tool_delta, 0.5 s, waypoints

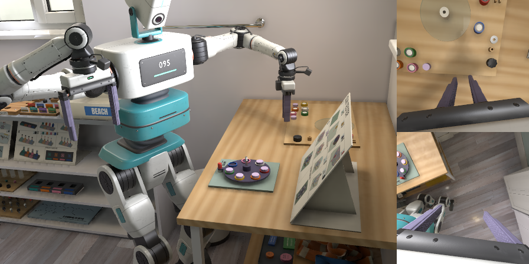R -324 444 1108, 0 100 0, -72 0 -69, 128. L 324 676 1672, -1 100 -1, -5 -1 -100, 34. Base. Camera 748, -3 40 92, 100 7 0

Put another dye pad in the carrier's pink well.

R500500500 L552376507501500500500 B500500500
